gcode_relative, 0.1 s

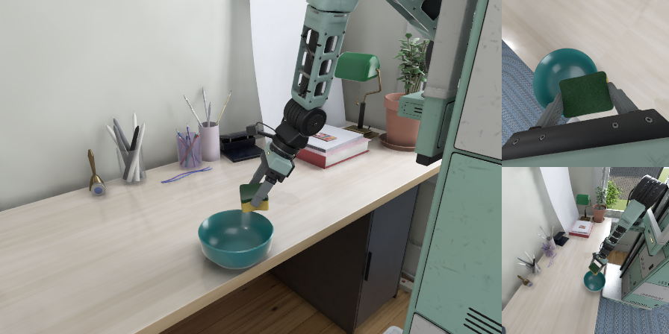R 470 292 137, 30 41 -86, 82 -58 1, 77. Camera -119 783 549, 71 -58 -41, -63 -77 0

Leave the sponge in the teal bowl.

G91 G1 X-4.4 Y16.8 Z-5.7 A-0.2 B0.2 C3.4 S76.0
